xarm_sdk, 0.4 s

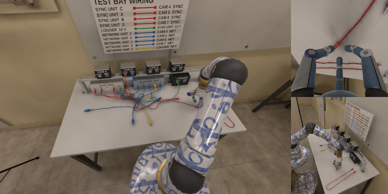R 475 -306 849, -8 -11 -99, 91 -41 -3, 32, tips 0 -24 146, 21 12 147, -21 12 146. Base. Head -8 50. Camera 16 140 1524, 64 -9 -77, -14 -99 0
arm.set_servo_cartesian([475.3, -306.3, 849.1, -178.3, 8.0, 65.8])
arm.set_gripper_position(192)
arm.move_thumb(0.0, -23.6, 146.3)
arm.move_index(21.1, 11.7, 146.7)
arm.move_middle(-21.0, 12.2, 146.5)
base.move(0.0, 0.0, 0.0)
head.move(-8.0, 50.0)

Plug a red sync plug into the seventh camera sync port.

arm.set_servo_cartesian([470.5, -306.1, 821.0, -178.7, 7.6, 69.0])
arm.set_gripper_position(191)
arm.move_thumb(0.0, -23.7, 146.3)
arm.move_index(21.0, 11.7, 146.8)
arm.move_middle(-20.8, 12.2, 146.4)
base.move(0.1, 0.0, 0.0)
